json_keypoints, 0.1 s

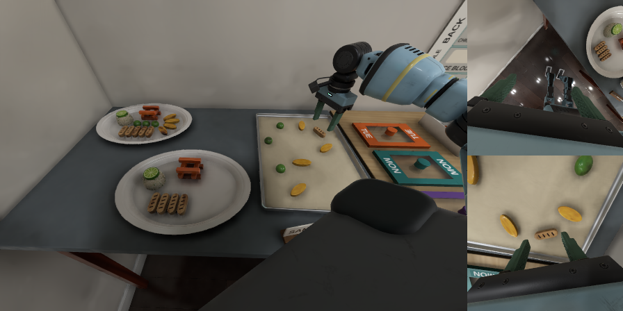R 466 -592 59, 0 1 -100, 99 -16 0, 63. L 374 256 310, -1 0 -100, 0 -100 0, 110. Base. Head -32 45. Camera 186 -43 423, 60 -37 -71, -53 -85 0
{"right": {"points": [464.9, -593.0, 179.1, 424.7, -585.5, 59.0, 506.3, -599.1, 59.3]}, "left": {"points": [374.3, 256.2, 430.3, 373.7, 190.8, 310.4, 373.4, 320.8, 310.1]}, "base": [0.0, 0.0, 0.000], "head": [-0.557, 0.792]}

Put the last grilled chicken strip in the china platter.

{"right": {"points": [465.5, -593.6, 165.3, 425.3, -586.8, 45.2, 506.7, -601.4, 45.5]}, "left": {"points": [374.4, 256.0, 430.2, 373.7, 190.7, 310.4, 373.5, 320.7, 310.1]}, "head": [-0.555, 0.793]}
